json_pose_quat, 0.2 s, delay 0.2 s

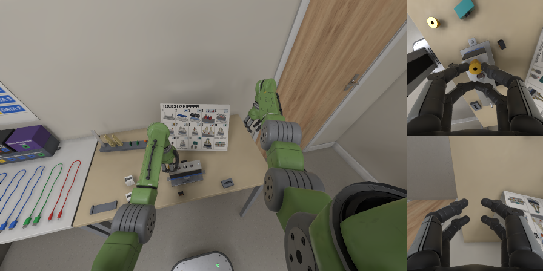R 663 -422 200, 1 -1 -100, -1 100 -1, 22, tips 18 -19 146, 18 19 147, -18 19 146, -18 -19 146. L 547 49 132, -3 -8 -100, 94 -35 0, 17, tips 20 16 146, 18 -17 146, -18 -5 142, -18 5 142. Base. Camera 114 -18 819, 66 -14 -74, -21 -98 0
{"right": {"position": [0.663, -0.422, 0.200], "rotation": [0.003, -0.003, 1.000, -0.003], "gripper": 0.022, "thumb": [0.018, -0.019, 0.146], "index": [0.018, 0.019, 0.147], "middle": [-0.018, 0.019, 0.146], "ring": [-0.018, -0.019, 0.146]}, "left": {"position": [0.547, 0.049, 0.132], "rotation": [0.025, 0.820, 0.570, -0.038], "gripper": 0.017, "thumb": [0.020, 0.016, 0.146], "index": [0.018, -0.017, 0.146], "middle": [-0.018, -0.005, 0.142], "ring": [-0.018, 0.005, 0.142]}, "base": [0.000, 0.000, 0.000]}

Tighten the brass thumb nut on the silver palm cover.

{"right": {"position": [0.663, -0.421, 0.201]}, "left": {"position": [0.547, 0.048, 0.133], "rotation": [0.026, 0.824, 0.565, -0.038], "gripper": 0.001, "thumb": [0.018, -0.003, 0.138], "index": [0.019, 0.013, 0.132], "middle": [-0.018, 0.012, 0.133], "ring": [-0.018, -0.012, 0.133]}}
